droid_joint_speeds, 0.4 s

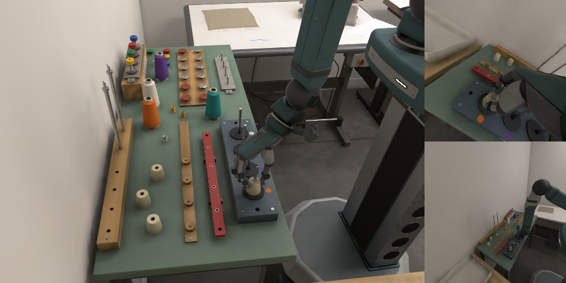R joints -18 48 128 -33 26, 488 166 901, -4 26 -97, 100 -4 -5, 21, tips 14 29 125, 22 65 124, 4 66 123. Torso joints 772. Base. Camera 669 683 1513, -11 -74 -67, -99 14 0

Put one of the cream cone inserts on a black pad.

[0.00, 0.00, 0.00, 0.00, 0.00, 0.73, -0.002, -0.038, 0.007, 0.002, 0.024, 0.004, -0.002, 0.021, 0.005, 0.000, 0.000, 0.000, 0.000]
